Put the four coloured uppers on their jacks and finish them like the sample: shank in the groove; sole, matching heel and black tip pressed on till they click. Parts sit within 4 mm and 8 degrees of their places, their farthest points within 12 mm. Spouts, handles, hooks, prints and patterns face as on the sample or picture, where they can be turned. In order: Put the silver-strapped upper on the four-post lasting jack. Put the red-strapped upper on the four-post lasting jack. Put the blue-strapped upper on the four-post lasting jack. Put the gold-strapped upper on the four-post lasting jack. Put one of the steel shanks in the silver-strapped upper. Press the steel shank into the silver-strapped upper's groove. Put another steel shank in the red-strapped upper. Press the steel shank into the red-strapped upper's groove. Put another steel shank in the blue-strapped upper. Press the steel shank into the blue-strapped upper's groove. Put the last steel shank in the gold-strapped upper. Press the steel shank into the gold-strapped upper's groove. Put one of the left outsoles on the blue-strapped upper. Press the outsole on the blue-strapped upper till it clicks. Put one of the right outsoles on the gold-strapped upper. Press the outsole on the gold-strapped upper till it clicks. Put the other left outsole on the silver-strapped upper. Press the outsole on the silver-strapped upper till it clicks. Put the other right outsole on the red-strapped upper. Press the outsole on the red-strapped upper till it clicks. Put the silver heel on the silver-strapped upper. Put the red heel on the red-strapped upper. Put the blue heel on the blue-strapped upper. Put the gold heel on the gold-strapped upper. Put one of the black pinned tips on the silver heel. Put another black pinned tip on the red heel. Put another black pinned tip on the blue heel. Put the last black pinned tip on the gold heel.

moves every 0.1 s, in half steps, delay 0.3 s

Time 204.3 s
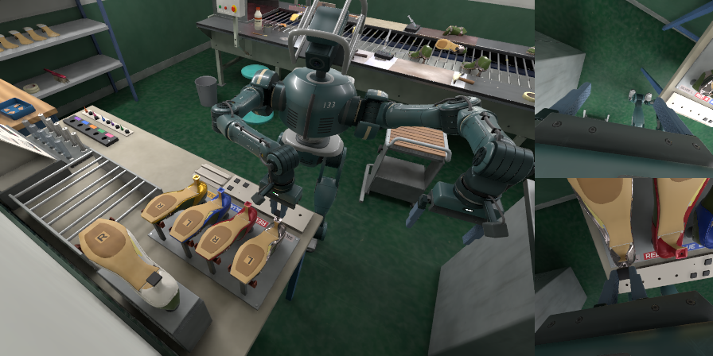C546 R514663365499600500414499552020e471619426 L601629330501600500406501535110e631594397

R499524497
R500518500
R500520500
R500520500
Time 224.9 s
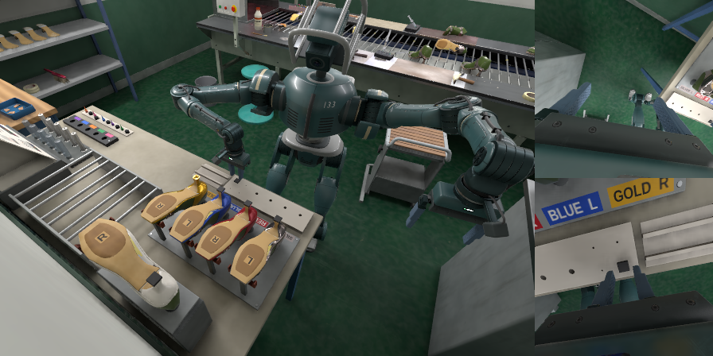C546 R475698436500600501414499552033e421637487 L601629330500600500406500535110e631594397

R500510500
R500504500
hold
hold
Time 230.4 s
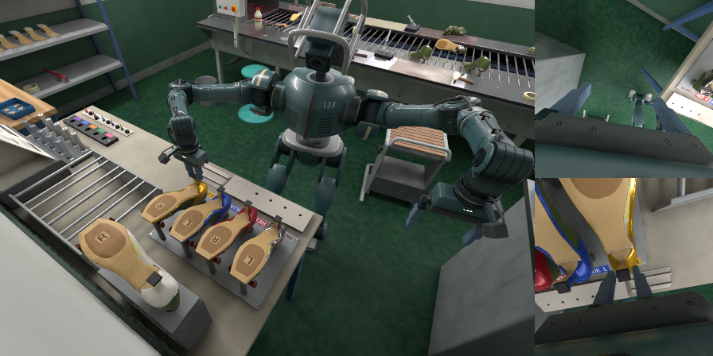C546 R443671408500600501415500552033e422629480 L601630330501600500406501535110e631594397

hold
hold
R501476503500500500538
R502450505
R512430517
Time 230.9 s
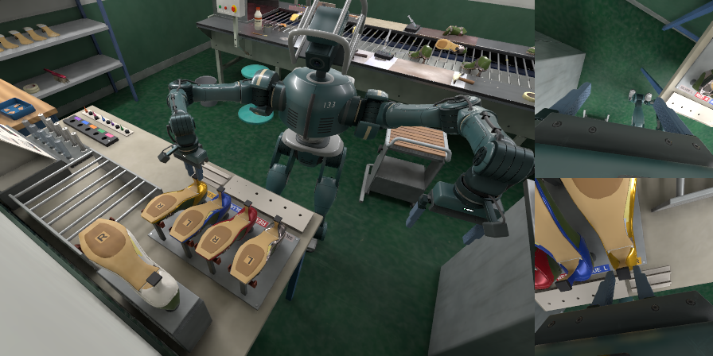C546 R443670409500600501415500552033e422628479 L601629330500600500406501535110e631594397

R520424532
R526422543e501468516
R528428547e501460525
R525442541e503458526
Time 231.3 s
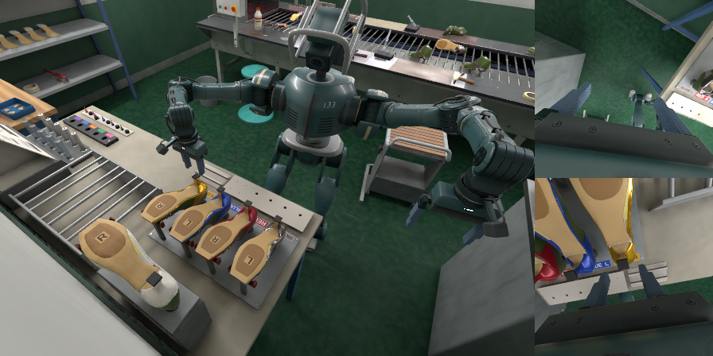C546 R444661410500600501415500552056e423626479 L601629330500600500406501535110e631594397

R518460531e504466520
R510478516
hold
hold
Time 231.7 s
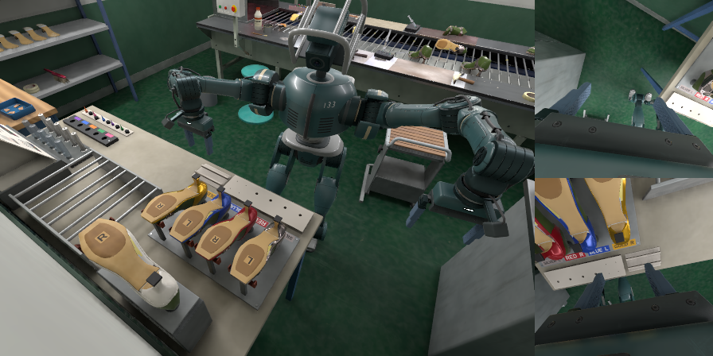C546 R450645419500600501415500552071e423618484 L601629330500600500406500535110e631594397

hold
hold
hold
hold
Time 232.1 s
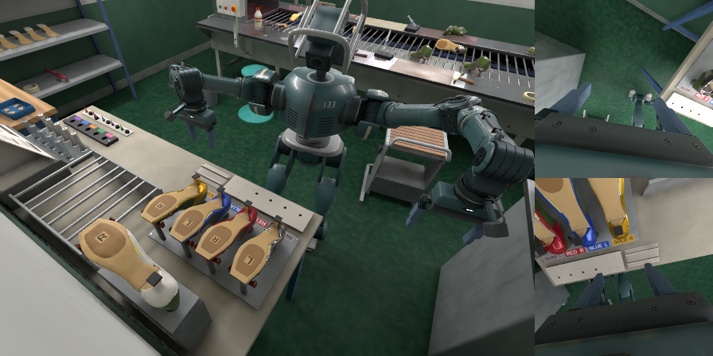C546 R451643421500600501415500552071e423615485 L601629330501600500406501535110e631594397

hold
hold
hold
hold
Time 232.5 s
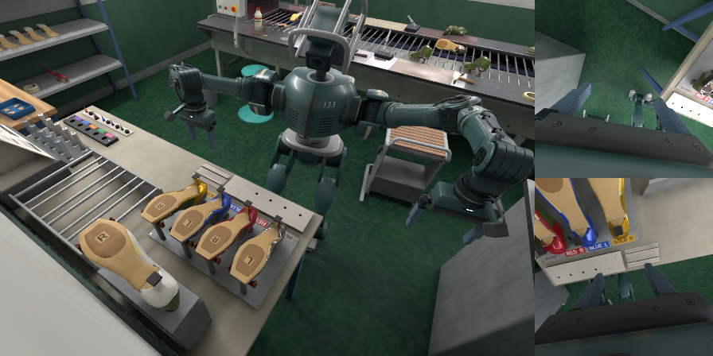C546 R451643421500600501415500552071e423616485 L601629330500600500406500535110e631594397

hold
hold
hold
hold
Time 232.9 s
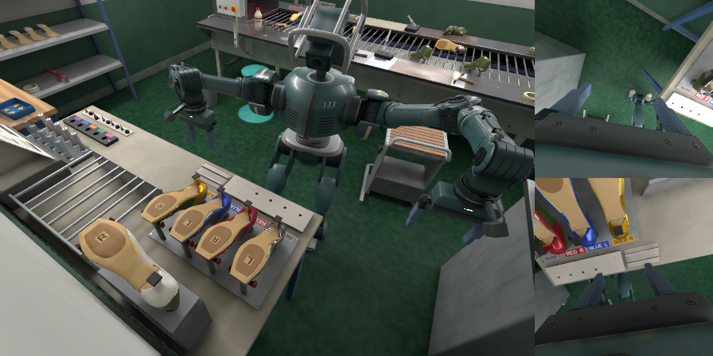C546 R451643421500600501415500552071e423616485 L601629330500600500406500535110e631594397

done
